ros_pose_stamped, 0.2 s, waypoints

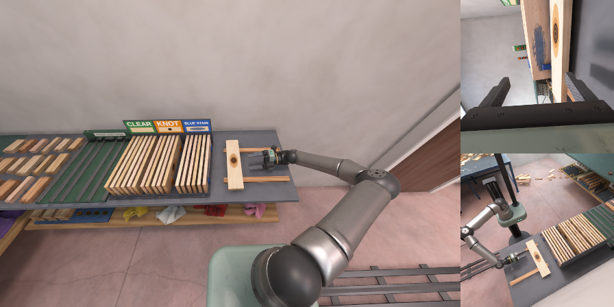R 528 23 89, -2 99 -14, 0 -14 -99, 96. Base. Camera 11 148 738, 67 -2 -74, -3 -100 0
pose: {position: {x: 0.5276, y: 0.0228, z: 0.0893}, orientation: {x: -0.756, y: -0.006, z: 0.010, w: 0.654}}
gripper: {position: 0.0962}
base: {forward: 0.0000, left: 0.0000, turn_left: 0.000}

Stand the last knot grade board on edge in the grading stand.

pose: {position: {x: 0.5277, y: 0.0253, z: 0.0839}, orientation: {x: -0.756, y: -0.006, z: 0.010, w: 0.654}}
base: {forward: 0.0000, left: -0.0006, turn_left: 0.000}
